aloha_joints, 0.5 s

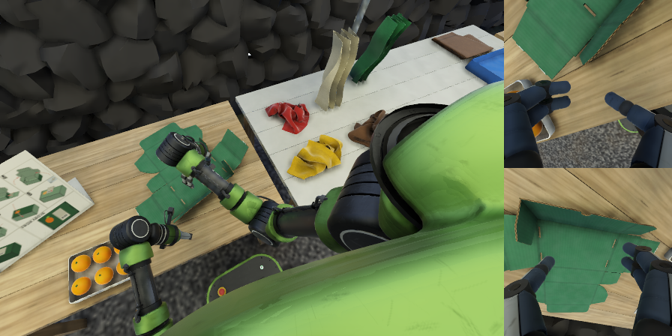R joints -28 16 100 -36 -107 -105, 525 -33 958, 0 11 -99, -51 85 10, 100, tips 0 -59 145, 12 58 146, -12 58 147. L joints -7 -16 121 31 -107 63, 388 144 878, 33 3 -94, -57 -79 -23, 45, tips 0 31 129, 12 -30 130, -12 -31 130. Torso joints 680. Base. Head -29 60. Camera 93 -27 1669, 43 -24 -87, -48 -88 0
[-0.116, -0.280, 2.120, 0.534, -1.860, 1.096, 0.35, 0.000, 0.031, 0.129, 0.012, -0.030, 0.130, -0.012, -0.031, 0.130, -0.497, 0.274, 1.752, -0.632, -1.874, -1.834, 0.79, 0.000, -0.059, 0.145, 0.012, 0.058, 0.146, -0.012, 0.058, 0.147, 0.680, 0.000, 0.000, 0.000, -0.500, 1.052]

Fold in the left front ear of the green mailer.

[-0.122, -0.285, 2.127, 0.532, -1.857, 1.101, 0.36, 0.000, 0.031, 0.130, 0.012, -0.031, 0.130, -0.012, -0.031, 0.130, -0.496, 0.268, 1.764, -0.633, -1.877, -1.836, 0.80, 0.000, -0.059, 0.145, 0.012, 0.058, 0.146, -0.012, 0.058, 0.147, 0.680, 0.024, 0.032, -0.094, -0.500, 1.052]
